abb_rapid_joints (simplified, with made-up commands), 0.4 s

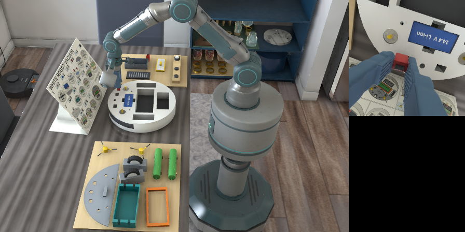R joints 8 42 87 -1 52 -7, 621 -83 884, -1 -1 -100, -1 100 -1, 22. Torso joints 129. Base. Camera 337 1475 2103, 0 -74 -67, -100 -2 2
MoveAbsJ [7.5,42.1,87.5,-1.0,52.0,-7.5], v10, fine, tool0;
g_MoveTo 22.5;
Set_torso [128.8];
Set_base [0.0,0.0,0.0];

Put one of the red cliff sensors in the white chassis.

MoveAbsJ [6.7,43.8,86.3,-0.7,50.9,-7.2], v50, fine, tool0;
g_MoveTo 12.4;
